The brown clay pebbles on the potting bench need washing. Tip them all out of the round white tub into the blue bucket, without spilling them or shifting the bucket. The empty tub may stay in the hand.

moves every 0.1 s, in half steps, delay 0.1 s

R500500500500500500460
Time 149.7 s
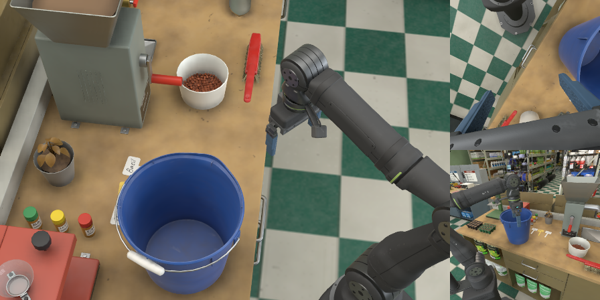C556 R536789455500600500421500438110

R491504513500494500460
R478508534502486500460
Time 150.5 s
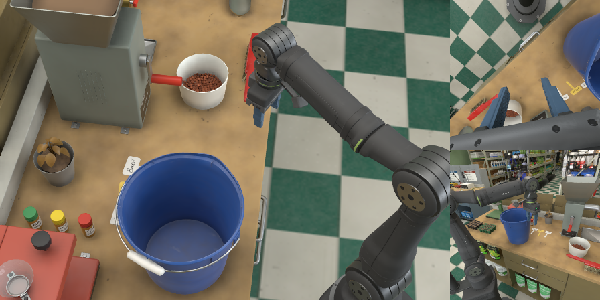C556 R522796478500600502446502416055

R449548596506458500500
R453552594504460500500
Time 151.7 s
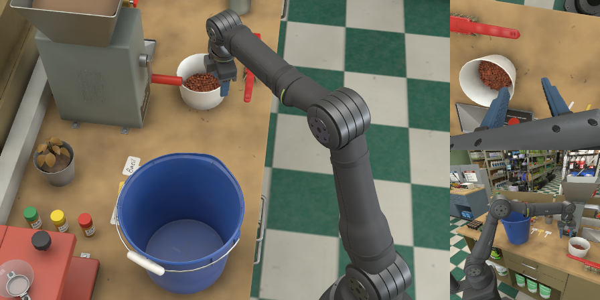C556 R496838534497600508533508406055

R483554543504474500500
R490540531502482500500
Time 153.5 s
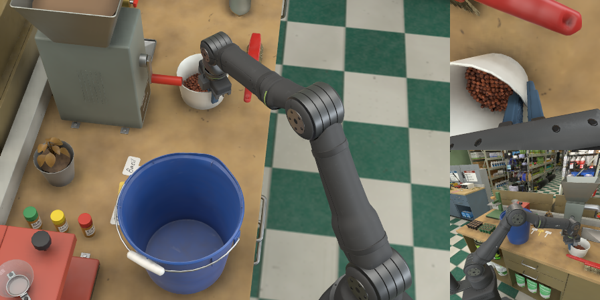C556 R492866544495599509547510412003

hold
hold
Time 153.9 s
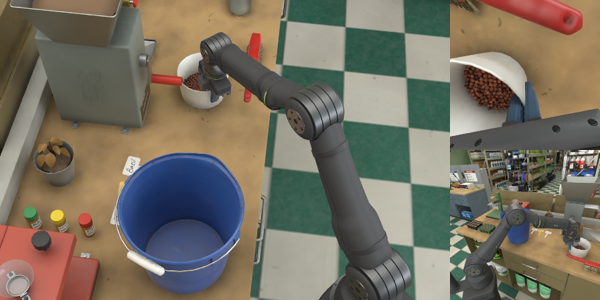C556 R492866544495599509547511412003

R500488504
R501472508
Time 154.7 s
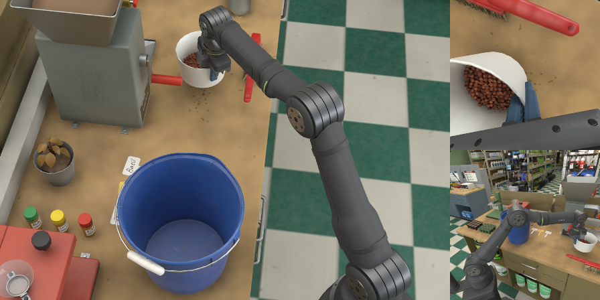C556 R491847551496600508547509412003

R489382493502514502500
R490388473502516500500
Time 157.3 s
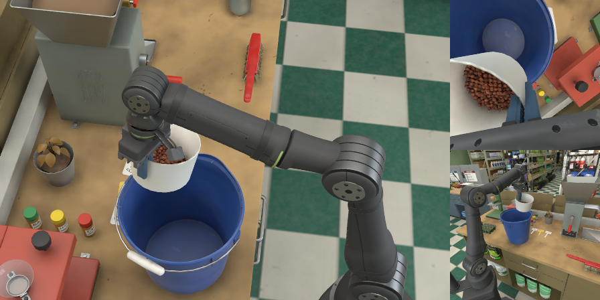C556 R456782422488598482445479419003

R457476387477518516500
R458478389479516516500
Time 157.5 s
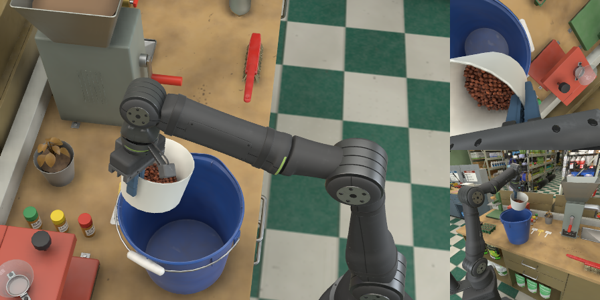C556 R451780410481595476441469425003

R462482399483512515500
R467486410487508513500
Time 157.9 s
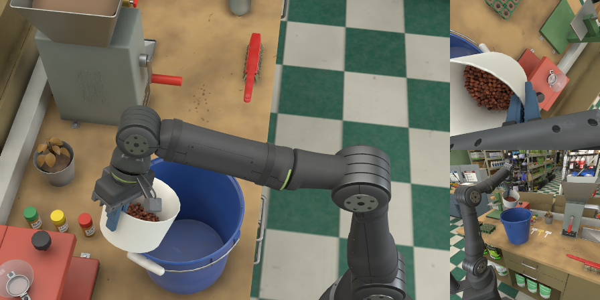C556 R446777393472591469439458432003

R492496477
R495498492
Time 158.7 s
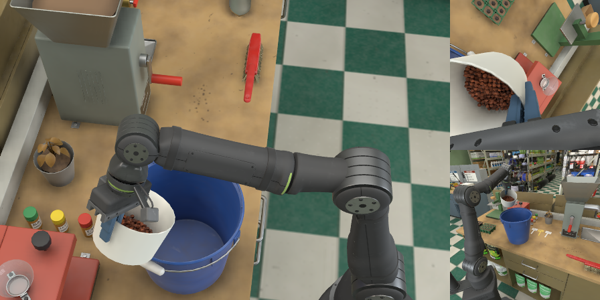C556 R444775388466586463442450436003

R511472513474500524500
R515472517472500528500
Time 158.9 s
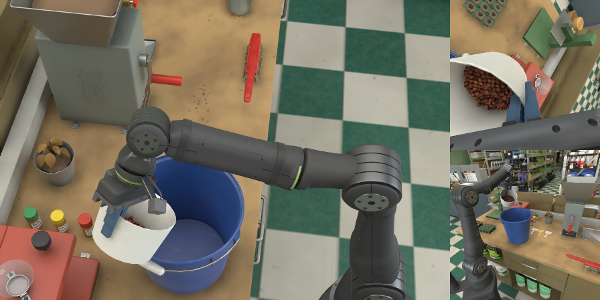C556 R445773390459579455447439441003

R517478519470500528500
R522480522470500526500
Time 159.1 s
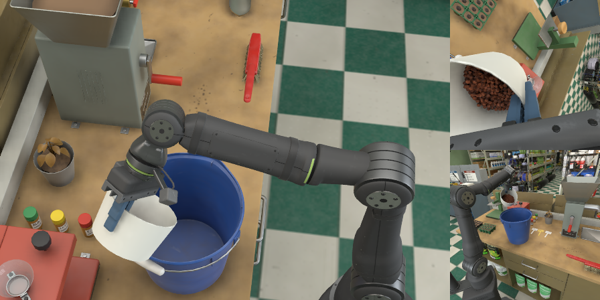C556 R447771391453572448452430447003

R522484524472500526500
R524486526472500526500
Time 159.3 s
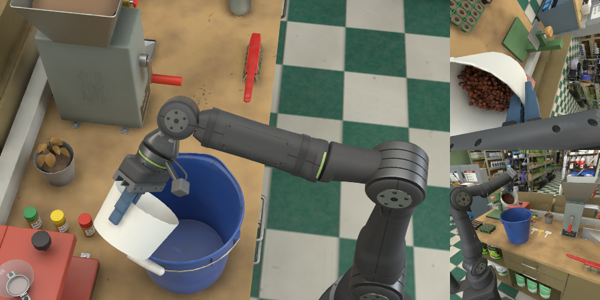C556 R449769394446559440461419456003

R526490528470500526500
R528494532472500524500
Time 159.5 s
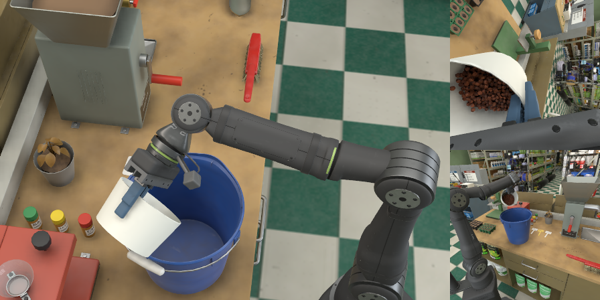C556 R452768397441546434469411466003

R531496534474500524500
R531496534474500524500
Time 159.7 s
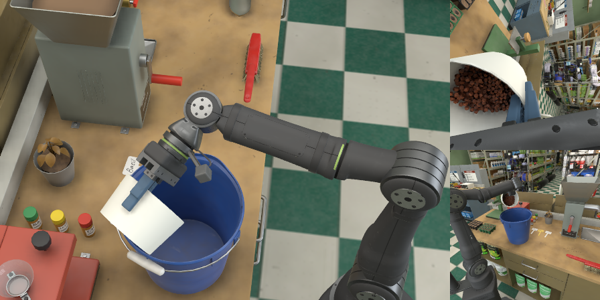C556 R455767400437534430477406475003

R531496534474500522500
R533496536474500522500
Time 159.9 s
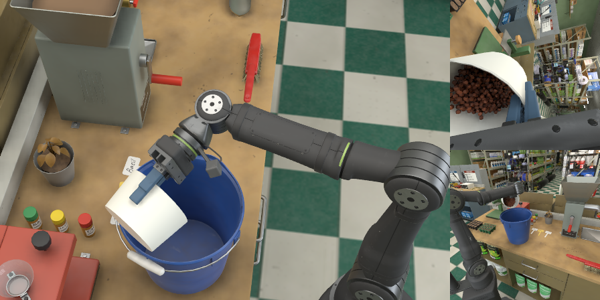C556 R458767404435522428485402484003

R533498536476498524500
R533496538476498524500
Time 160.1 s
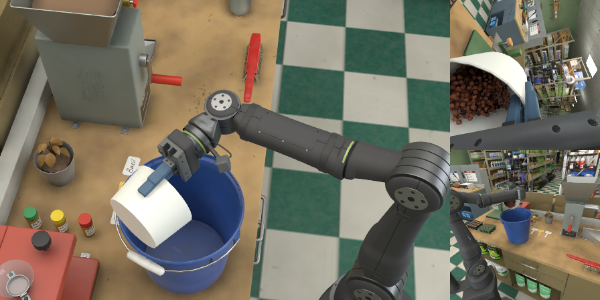C556 R462766407433511426493401492003

R533496540474500524500
R533496538474500522500
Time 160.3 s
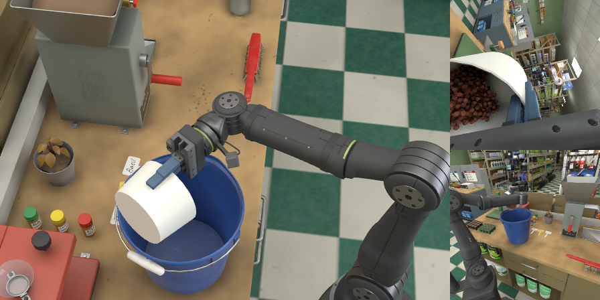C556 R464766411433501426499400499003

R533498538474500522500
R533500536474500524500
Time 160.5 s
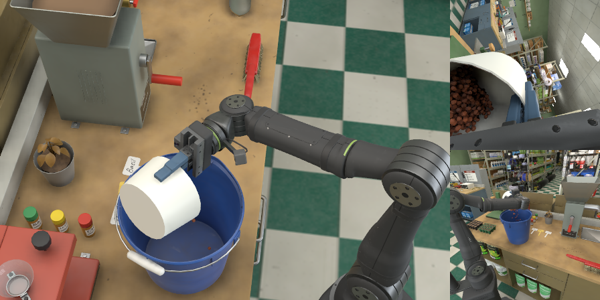C556 R469766416434486427509401511003

R533500534474500524500
R533504536474500524500
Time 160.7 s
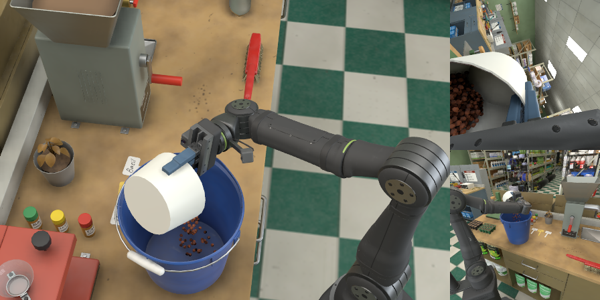C556 R471766418435476428516403517003

R531504534476500524500
R522504526479500520500
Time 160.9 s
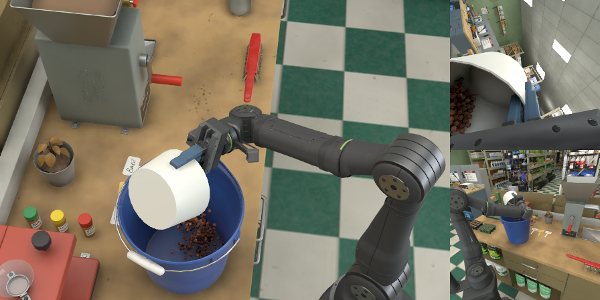C556 R475766422437465431524407526003

R515504519485498513500
R509504509490498507500
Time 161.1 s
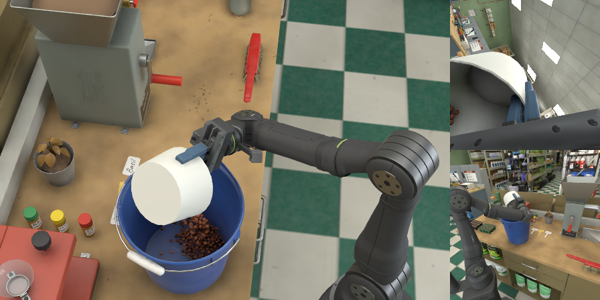C556 R477767425440456434530410533003

R504502504496500502500
hold
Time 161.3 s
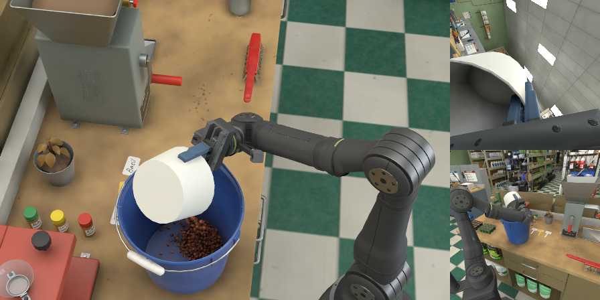C556 R478767426441453434531412535003

hold
hold
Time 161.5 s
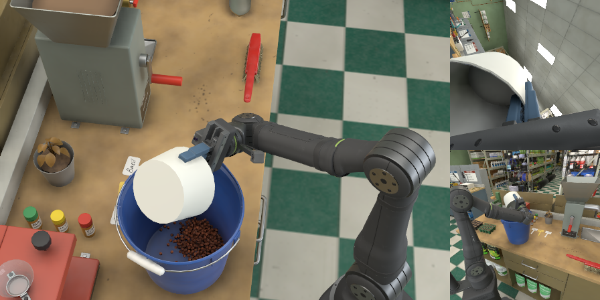C556 R478767426441453435531412535003

R489496487510500493500
R474492472519500483500
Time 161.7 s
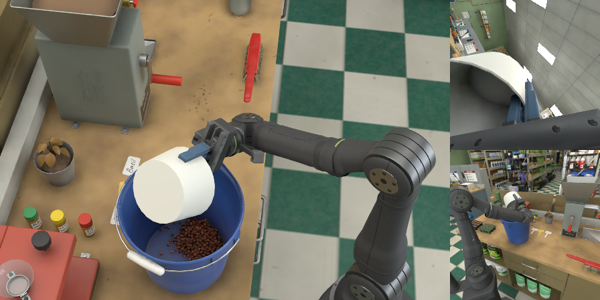C556 R478767425440454434531411535003

R461486455532500472500
R450488444541500463500
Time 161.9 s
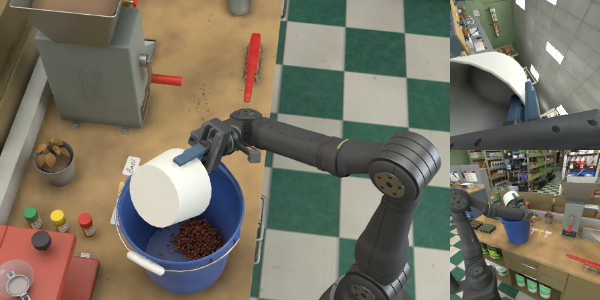C556 R473766421437468430521405524003

R441486434547500458500
R439488432545500459500
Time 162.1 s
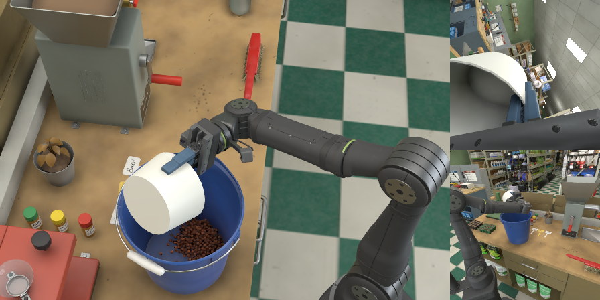C556 R467765414434490426507401508003

R439488430547500456500
R441488434547502456500
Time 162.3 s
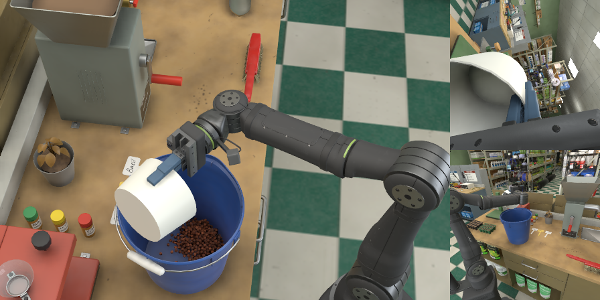C556 R461763407434512426492401491003

R443488440547502458500
R448490444547502458500
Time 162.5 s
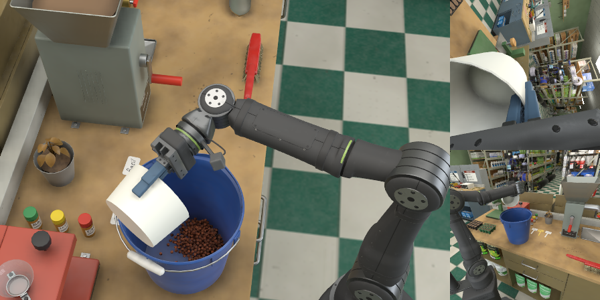C556 R457763402436529428481404479003

R454498451547500458500
R463506459547500458500
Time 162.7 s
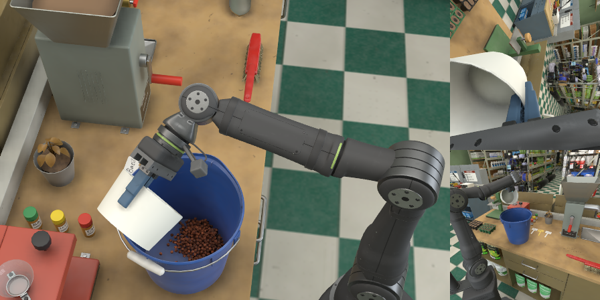C556 R451762396442550435466413463003

R467520466547500458500
R474530472545500461500
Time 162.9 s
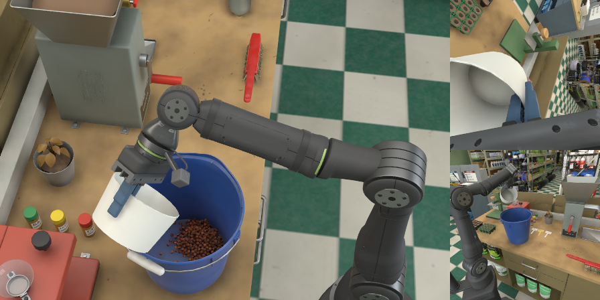C556 R447764391454572449452431446003

R480540479545500461500
R485546483547500458500
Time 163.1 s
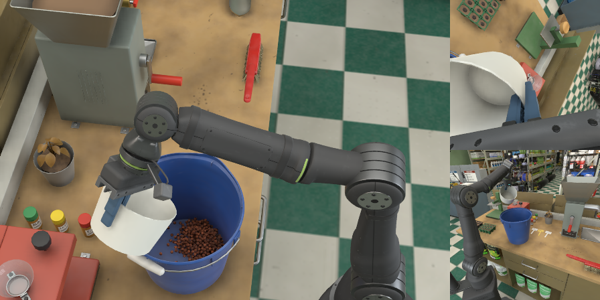C556 R445768389465585461443448436003

R491554491545500459500
R498558496543500459500
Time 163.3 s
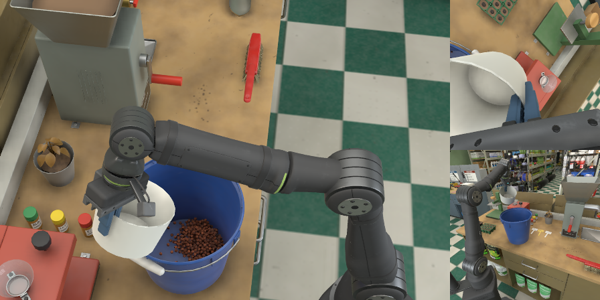C556 R444771388475593473438463431003

R502550502538500465500
R502536504528500476500
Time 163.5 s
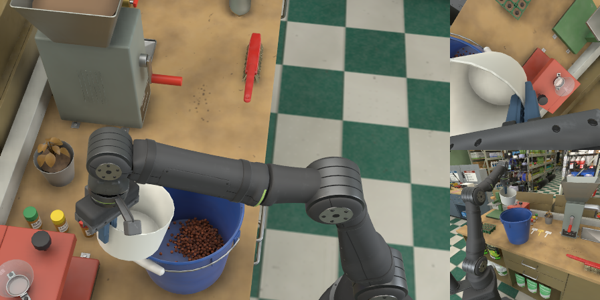C556 R444777388489599488434483427003

R504520504515500487500
hold
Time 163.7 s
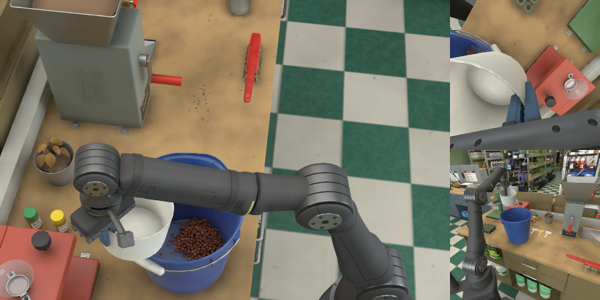C556 R444781388497600497433495426003

hold
hold
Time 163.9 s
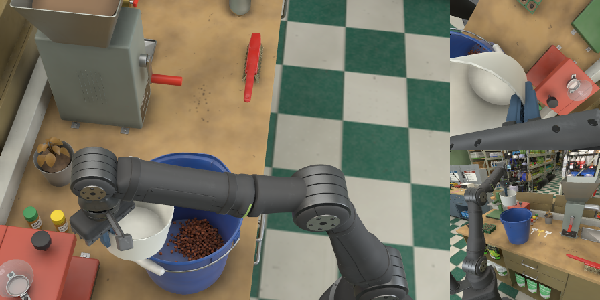C556 R444781388497600497433496426003

hold
hold
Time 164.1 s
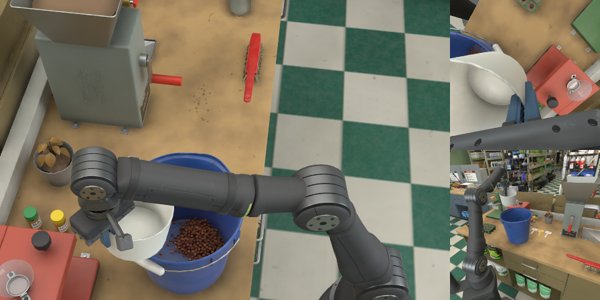C556 R444781388497600497433496426003

hold
hold
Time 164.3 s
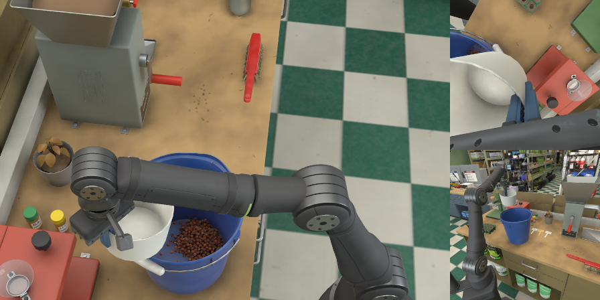C556 R444781388497600497433496426003

hold
hold
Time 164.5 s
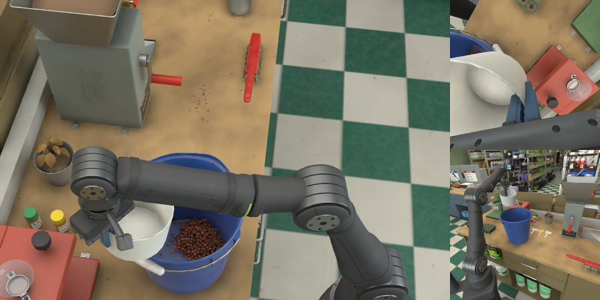C556 R444781388497600497433496426003

hold
hold
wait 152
done
